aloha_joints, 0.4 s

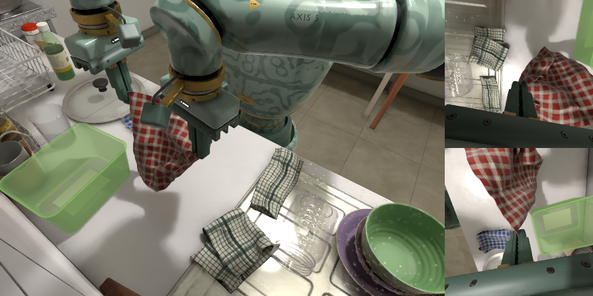R joints 135 18 -106 85 -92 102 -63, 540 -53 505, 0 6 -100, 100 6 0, 2. L joints 128 29 -100 91 145 -110 88, 549 133 481, 1 0 -100, -13 -99 0, 3. Torso joints 195. Base. Camera 770 325 810, -55 -37 -75, -58 82 2
[2.233, 0.513, -1.748, 1.595, 2.526, -1.926, 1.543, 0.03, 2.350, 0.307, -1.845, 1.480, -1.599, 1.774, -1.095, 0.02, 0.195, 0.000, 0.000, 0.000]

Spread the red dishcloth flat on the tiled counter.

[2.218, 0.511, -1.746, 1.584, 2.522, -1.926, 1.523, 0.04, 2.364, 0.253, -1.878, 1.415, -1.607, 1.821, -1.160, 0.00, 0.196, 0.000, 0.000, 0.000]
